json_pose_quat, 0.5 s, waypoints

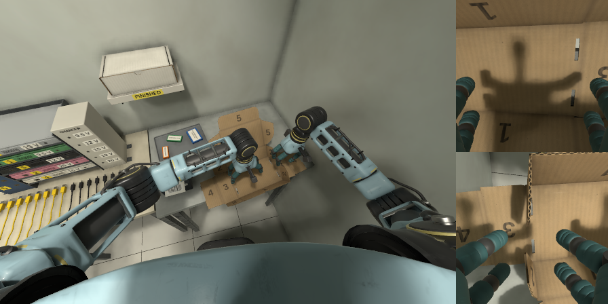R 435 -275 896, -2 12 -99, -22 97 12, 44, tips 19 -30 131, 19 30 131, -19 30 131, -19 -30 131. L 402 -113 871, 3 -12 -99, -22 97 -13, 107, tips 18 62 131, 19 -61 131, -19 -62 131, -19 62 132. Base. Head -7 57. Camera 122 -9 1480, 53 -6 -84, -12 -99 0
{"right": {"position": [0.435, -0.275, 0.896], "rotation": [0.006, 0.113, -0.992, -0.060], "gripper": 0.044, "thumb": [0.019, -0.030, 0.131], "index": [0.019, 0.030, 0.131], "middle": [-0.019, 0.030, 0.131], "ring": [-0.019, -0.030, 0.131]}, "left": {"position": [0.402, -0.113, 0.871], "rotation": [0.009, -0.112, 0.992, -0.063], "gripper": 0.107, "thumb": [0.018, 0.062, 0.131], "index": [0.019, -0.061, 0.131], "middle": [-0.019, -0.062, 0.131], "ring": [-0.019, 0.062, 0.132]}, "base": [0.000, 0.000, 0.000], "head": [-0.117, 1.001]}

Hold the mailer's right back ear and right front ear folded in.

{"right": {"position": [0.435, -0.276, 0.895], "rotation": [0.003, 0.112, -0.992, -0.053]}, "left": {"position": [0.402, -0.113, 0.873], "rotation": [0.007, -0.112, 0.991, -0.067], "gripper": 0.108, "index": [0.019, -0.062, 0.131], "ring": [-0.019, 0.063, 0.132]}}
